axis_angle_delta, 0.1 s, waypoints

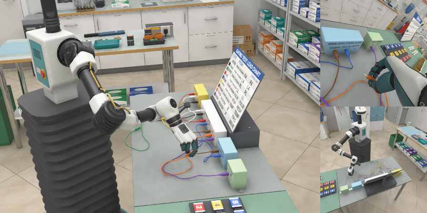R 283 -536 81, 4 1 -100, 6 -100 0, 7, tips 15 36 124, 23 58 125, 7 58 124, -10 42 56, -22 42 51. Base. Camera -604 -1549 969, 53 72 -44, 79 -62 -6

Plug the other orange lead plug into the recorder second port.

position: 0.3 -4.0 -0.2; rotation: -0.02 -0.07 -1.00 8.9; gripper: 0.0; thumb: 0.2 2.1 -0.9; index: -0.2 -1.1 -0.5; middle: -0.1 -0.9 -0.4; ring: 0.0 -0.1 0.1; little: 0.1 -0.1 0.2
base: 0.0 0.0 0.0
